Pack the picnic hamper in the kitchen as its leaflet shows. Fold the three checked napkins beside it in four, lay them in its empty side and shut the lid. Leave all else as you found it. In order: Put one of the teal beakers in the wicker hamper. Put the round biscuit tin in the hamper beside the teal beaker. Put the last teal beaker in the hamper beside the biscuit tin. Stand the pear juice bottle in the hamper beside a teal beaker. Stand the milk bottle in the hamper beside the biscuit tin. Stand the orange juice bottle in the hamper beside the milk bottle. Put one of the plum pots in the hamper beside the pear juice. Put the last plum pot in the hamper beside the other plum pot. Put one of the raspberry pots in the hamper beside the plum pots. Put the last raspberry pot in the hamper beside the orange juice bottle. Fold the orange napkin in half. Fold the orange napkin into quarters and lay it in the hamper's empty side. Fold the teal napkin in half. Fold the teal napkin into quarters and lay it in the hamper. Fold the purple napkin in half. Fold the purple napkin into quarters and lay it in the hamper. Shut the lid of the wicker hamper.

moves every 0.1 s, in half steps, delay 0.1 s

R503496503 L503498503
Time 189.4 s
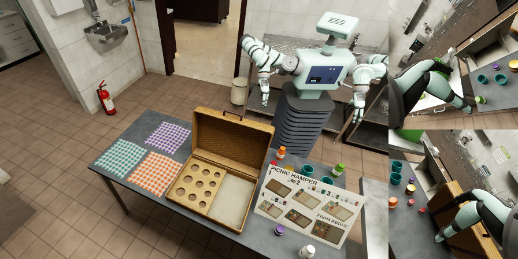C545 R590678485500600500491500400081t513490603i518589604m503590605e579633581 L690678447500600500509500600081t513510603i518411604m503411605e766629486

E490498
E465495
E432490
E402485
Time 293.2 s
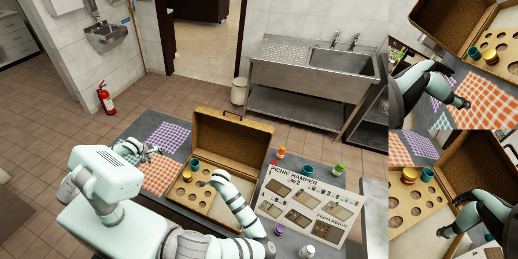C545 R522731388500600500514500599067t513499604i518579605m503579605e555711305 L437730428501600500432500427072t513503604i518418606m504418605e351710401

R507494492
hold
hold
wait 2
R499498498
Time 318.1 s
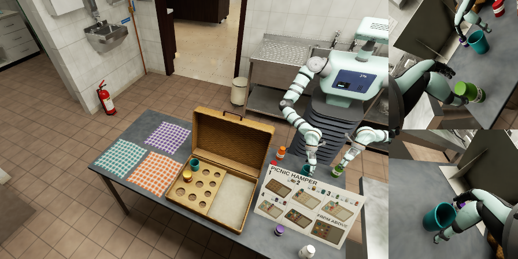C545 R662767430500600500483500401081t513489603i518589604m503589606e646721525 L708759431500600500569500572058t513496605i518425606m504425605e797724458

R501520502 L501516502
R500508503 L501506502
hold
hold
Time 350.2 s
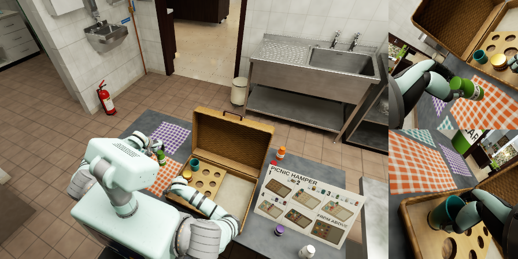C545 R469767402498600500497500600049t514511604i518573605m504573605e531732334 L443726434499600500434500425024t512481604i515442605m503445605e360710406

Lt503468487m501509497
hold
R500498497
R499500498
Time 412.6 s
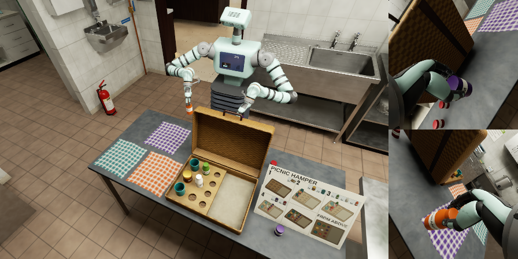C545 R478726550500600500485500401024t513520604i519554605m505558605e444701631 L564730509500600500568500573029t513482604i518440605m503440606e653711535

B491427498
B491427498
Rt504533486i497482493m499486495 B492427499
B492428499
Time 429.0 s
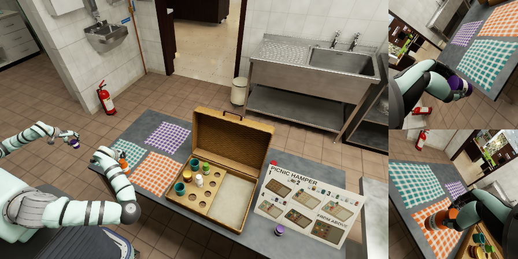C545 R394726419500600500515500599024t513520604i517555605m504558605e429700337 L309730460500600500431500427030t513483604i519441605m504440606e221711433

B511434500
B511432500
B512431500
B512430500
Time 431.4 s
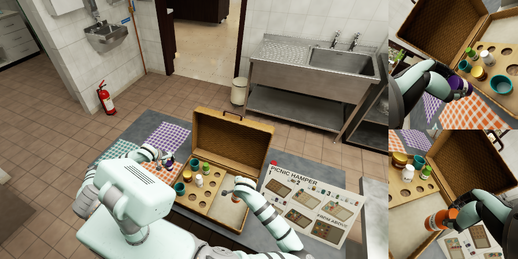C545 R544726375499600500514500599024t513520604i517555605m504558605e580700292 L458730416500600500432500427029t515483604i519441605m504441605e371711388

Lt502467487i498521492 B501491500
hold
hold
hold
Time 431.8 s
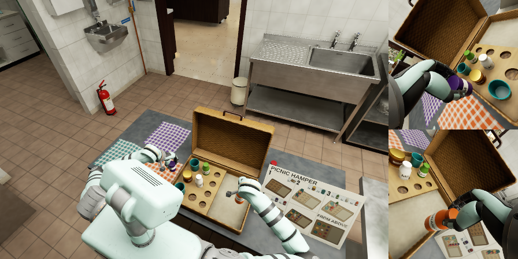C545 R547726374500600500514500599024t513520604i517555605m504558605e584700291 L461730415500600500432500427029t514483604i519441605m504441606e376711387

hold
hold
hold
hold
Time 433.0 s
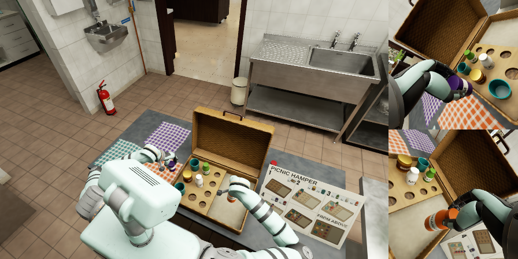C545 R536729378500600500512500599024t513520604i517555605m504558605e581704298 L461730415500600500432500427029t514483604i519441605m504441606e376711387

R441510518500496497500
R442510517500496497500t501532487i500483494
R441510515500496500500
R441510515
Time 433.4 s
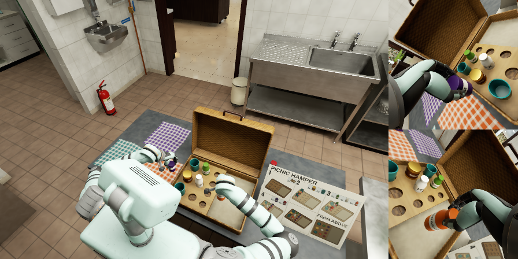C545 R523732382501600499510501600023t512520604i519555605m504558605e575708309 L461730415500600500432500427029t514483604i519441605m504441606e376711387

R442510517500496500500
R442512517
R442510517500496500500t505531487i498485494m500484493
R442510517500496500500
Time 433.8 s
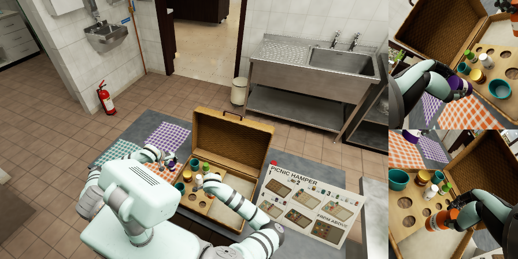C545 R510735386501600499507501600021t509522604i520551604m503560605e566712319 L461730415500600500432500427029t514483604i519441605m504441606e376711387

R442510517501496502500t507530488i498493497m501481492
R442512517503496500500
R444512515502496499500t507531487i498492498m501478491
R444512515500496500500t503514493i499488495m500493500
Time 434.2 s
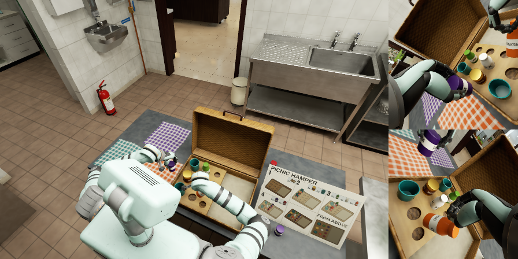C545 R497739391502600499504501600000t513541598i518546603m504546600e557714326 L461730415500600500432500427029t514483604i519441605m504441606e376711387

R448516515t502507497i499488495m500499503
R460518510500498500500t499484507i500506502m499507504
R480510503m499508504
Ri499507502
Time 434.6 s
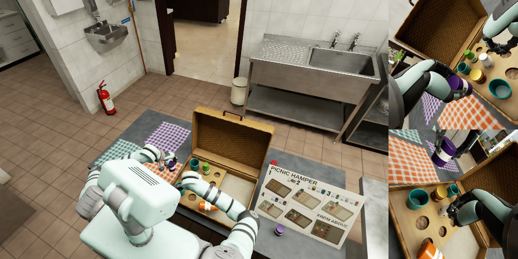C545 R487743394502600498502502600000t513537601i519547604m504547603e548716332 L460730415500600500432500427029t514483604i519441605m504441606e376711387

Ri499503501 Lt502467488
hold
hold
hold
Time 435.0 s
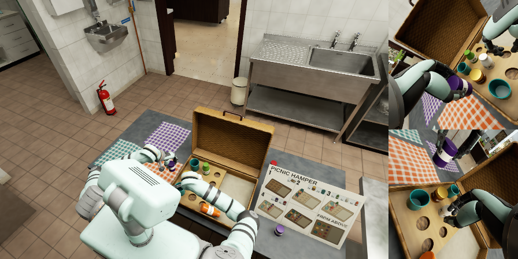C545 R487743394502600499502501600013t513527605i518552605m503552605e547716332 L461730415500600500432500427029t513483604i519441605m504440606e376711387

hold
hold
R507504492497502502500t500499500i500501500m500501500
R516510488495502506500t500493500i500506500m500507500
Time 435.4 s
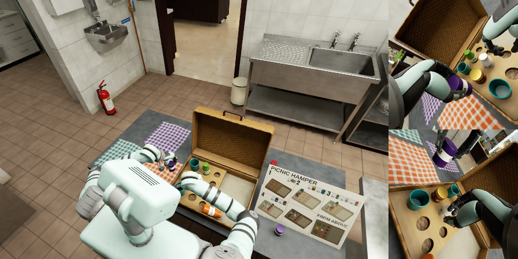C545 R487743394502600498502502600013t513527605i518552605m503552605e547716332 L460730415500600500432500427029t512483604i519441605m504440606e376711387

R527516482493504510500t500487500i500512500m500512500
R531520478491506515500t500483500i500516500m500515500
R533522477489506516500t500483500i500516500m500516500
R533524477488506514500
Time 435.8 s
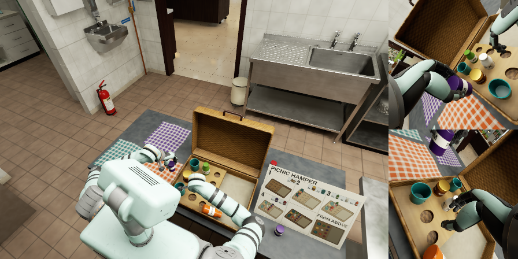C545 R492748390493599492505508600039t513514605i518565606m503565605e552718327 L461730415500600500432500427029t512483604i519441605m504440606e376711387

R532524476488506514500
R533524477489506516500
R533524477489506516500
R533524477489506516500
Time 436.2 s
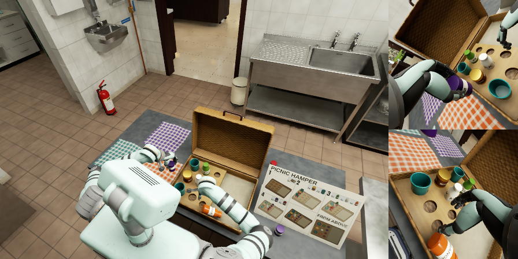C545 R499754385481597484508518598056t513505605i518573606m503573605e558720318 L461730415500600500432500427029t512483604i519441605m504440606e376711387

R533524477489506516500
R533524477488506514500
R533524477490506513500
R530526477490506513500
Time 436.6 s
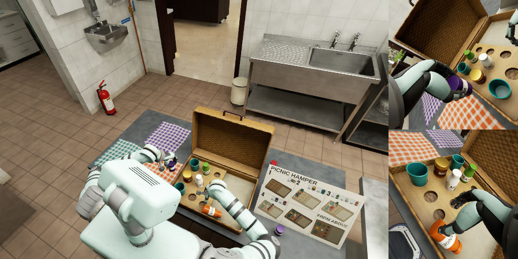C545 R506759380469592477510527596056t513504605i518573606m503573605e563721310 L461730415500600500432500427029t512483604i519441605m504440606e376711387

R520526480491504512500
R509530483495502509500
R495534484
R486534485 Lt504467487
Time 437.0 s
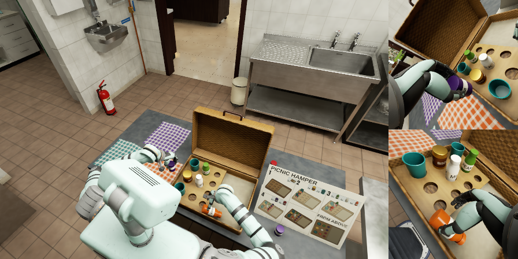C545 R510766376461588473510533594056t513504605i518573606m503573605e565723303 L461730415500600500432500427029t512483604i519441605m504440606e376711387

R485530487
R487524490
R491518492
R495510494
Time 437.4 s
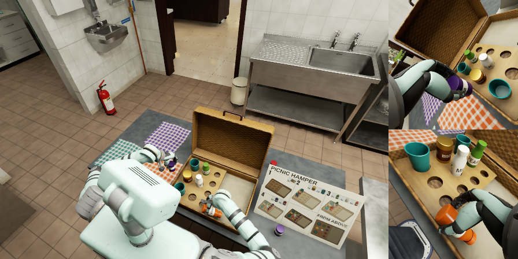C545 R507773374461588473510534594056t513504605i518573606m503573605e562726301 L461730415500600500432500427029t513483604i519441605m504440606e376711387

R496504495
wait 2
Rt500502500i500498500m500497500
Rt500508500i500493500m500492500
Rt500512500i500489500m500488500
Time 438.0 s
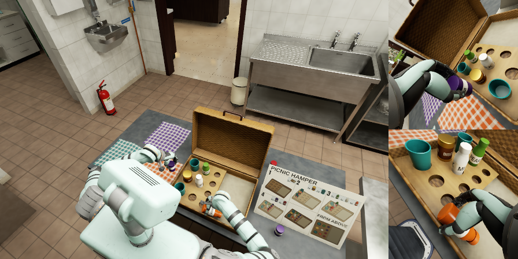C545 R506774374461588473510533594056t513505605i518573606m503573605e561727300 L461730415500600500432500427029t513483604i519441605m504440606e376711387

Rt500511500i500489500m500488500
Rt500499500i500492500
Rt500504499i500500499m500501499
Rt500512499i500497499m501500499
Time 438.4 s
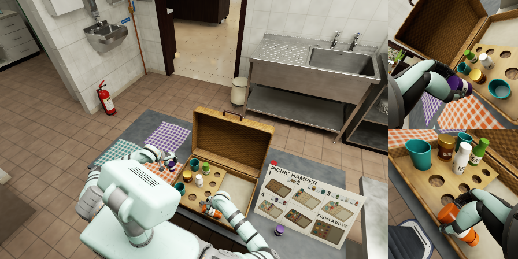C545 R506774373461588473510534594043t513507605i518563606m503562606e561727300 L461730415500600500432500427029t513483604i519441605m504440606e376711387

Rt501520498i500493498m501499499
Rt501521498m500497499
Rm500497499
Rt501522496i500489498m500494499
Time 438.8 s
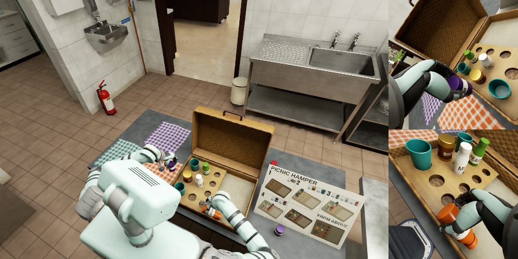C545 R506774373461588473510534594041t513508605i518562605m504562605e561727300 L461730415500600500432500427029t513483604i519441605m504440606e376711387

hold
Lt505467487i497522492m501513495
Rt500523496
hold
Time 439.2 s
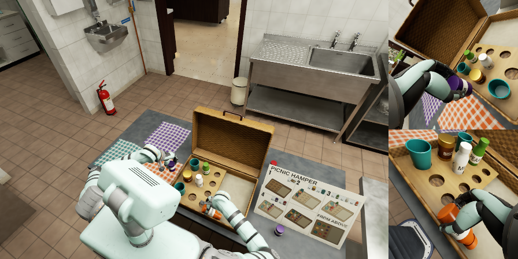C545 R506774373461588473510534594040t514508605i518561605m504561605e561727300 L461730415500600500432500427029t513483604i519441605m504440606e376711387

Li499521493m501512496
R500498500500500500500
hold
R500496500
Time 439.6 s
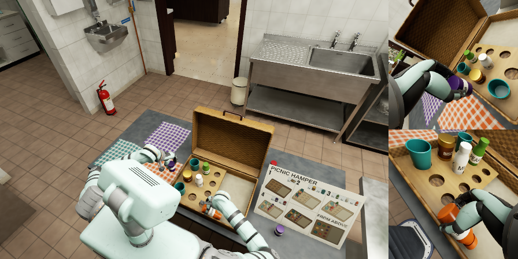C545 R506774373461588473511534593040t514509605i518561605m504561605e561727300 L461730415500600500432500427030t515483604i516441605m504441605e376711387

R501494502 Lt501467487
R502494503
R502492503
R502490503
Lt500467487
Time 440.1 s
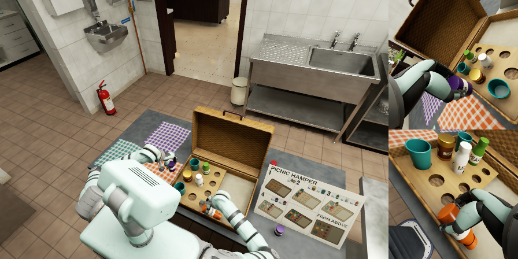C545 R506774374461588473511534593040t514509605i518561605m504561605e561727301 L461730415500600500432500427030t515483604i516440605m504441605e376711387

R501492504
hold
R502492503
hold
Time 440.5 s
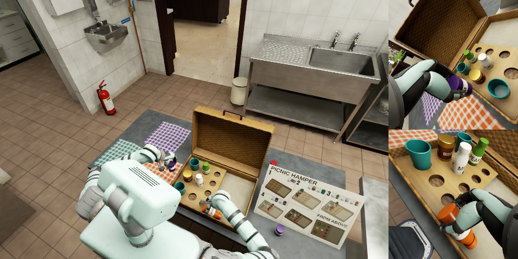C545 R506774374461588473511534594039t513509605i518561605m504561605e561727301 L461730415500600500432500427030t514483604i516440605m504441606e376711387

hold
hold
Rt500511499i500495499m500497499 Lt500467487
Rt500499500i500499500m500499500
Ri500501500m500501500
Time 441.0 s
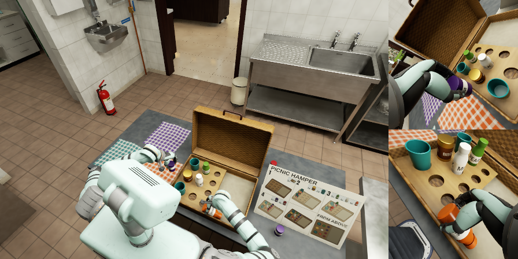C545 R506774374461588473511533594039t513509605i518561605m504561605e561727301 L461730415500600500432500427030t513483604i516441605m504440606e376711387

Rt500498500i500502500m500502500
Rt500498500i500503500m500503500
Rt500497500i500503500m500503500
Rt500493500i500511500m500511500
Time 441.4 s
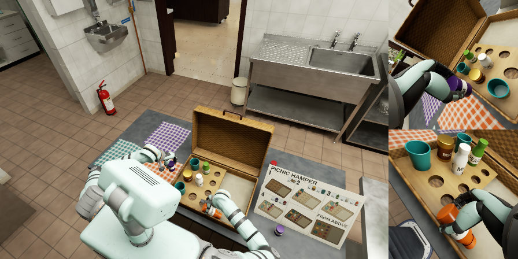C545 R507774375461588473510534594045t513506605i518564605m503564605e561727301 L461730415500600500432500427030t510483604i516441605m504440606e376711387

Rt500495500i500513500
Rt500499500
Ri500503500 Lt505467488m501514495
Rt500502500i500499500
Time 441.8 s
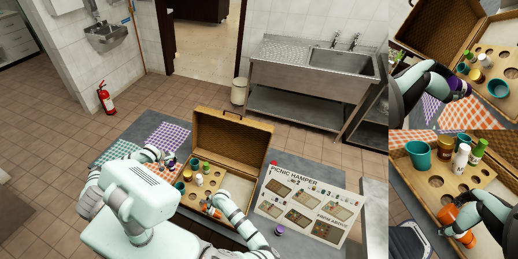C545 R507774375461588473510534594060t513502605i518576605m503573605e561727301 L461730415500600500432500427030t510483604i516441605m504440606e376711387

Rm500501500
hold
hold
R499498498498502501500t500501500i500499500
R499498498497504502500t500505500i500496500m500498500
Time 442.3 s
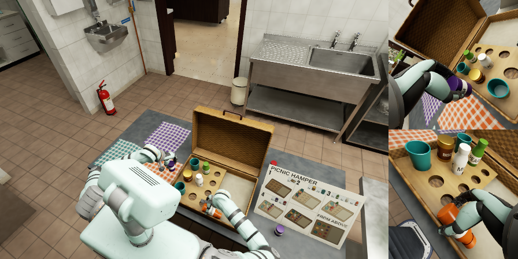C545 R507774374461588473510534594059t513504605i518575605m503575605e561727301 L461730415500600500432500427030t511483604i516441605m504440606e376711387

R500498500492506503500t500502500i500497500
R500500503491506505500t500504500i500497500
R500500503491506505500t500511500i499492500m500495500
R500500500491508505500t500503500i500497500m500499500
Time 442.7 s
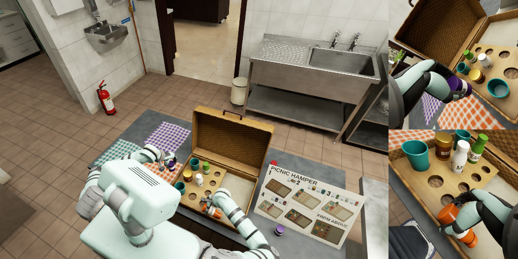C545 R506774375457585470513539591054t513506605i518572605m503573605e561726303 L461730415500600500432500427030t511483604i516441605m504440606e376711387

R500500500492508503500t500498500i500501500
R500498500492506503500i500504500m500501500
R500498500 Lt505467487
R500498500498502501500i500501500
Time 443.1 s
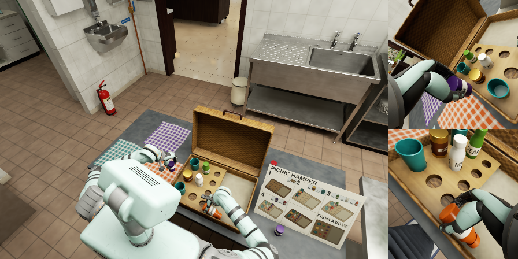C545 R506774375453582467517545588050t513508605i518570605m503571605e560726305 L461730415500600500432500427030t511483604i516441605m504440606e376711387

R499498498
hold
hold
Rt500502500i500497500m500498500
Rt500508500i500491500m500492500
